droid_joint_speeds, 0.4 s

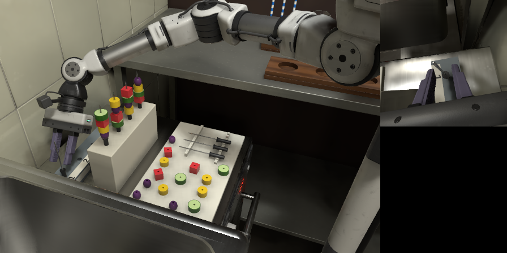R joints 7 85 -110 66 135 -56 -80, 731 388 91, -32 55 -78, 87 50 0, 28. Torso joints 664. Base. Camera 54 607 664, 57 -57 -59, -70 -71 1

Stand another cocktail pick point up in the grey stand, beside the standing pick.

[0.09, 0.55, 0.01, 0.38, 0.10, 0.04, 0.53, 0.74, 0.001, 0.000, 0.000, 0.000]
